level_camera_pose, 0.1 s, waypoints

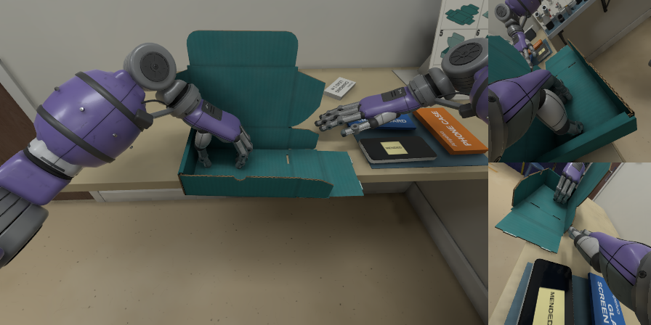R 274 373 416, -7 100 2, -97 -7 24, 29, tips 56 104 74, 27 143 97, 5 153 102, -17 145 97. L -45 366 344, 0 100 0, -100 0 2, 50, tips 18 -15 125, 20 -80 125, 4 -79 125, -12 -80 121. Base. Head 0 47. Camera 1144, 0 73 68, 100 0 0
R569593354493600502403493524029t500500500i500500500m500500500r500500500 L489592336500600500400500502050t500500500i500500500m500500500r500500500 B500500500 E500500

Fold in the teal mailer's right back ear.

R561595352493600502402493520029t500501500m500500499r499500500 L488595336500600500400500503056t492507499 B500501500 E499500
